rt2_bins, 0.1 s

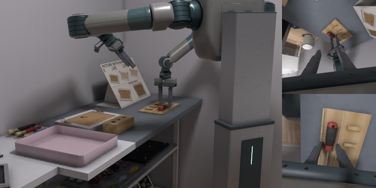R 566 39 32, 0 0 -100, 78 62 0, 48. L 518 283 296, 1 -67 -75, 100 1 0, 56. Base. Camera -1403 1071 580, 89 -40 -21, -40 -91 0

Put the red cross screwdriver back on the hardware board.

0 128 128 139 128 128 128 159 128 128 128 128 128 128 143 128 128 128
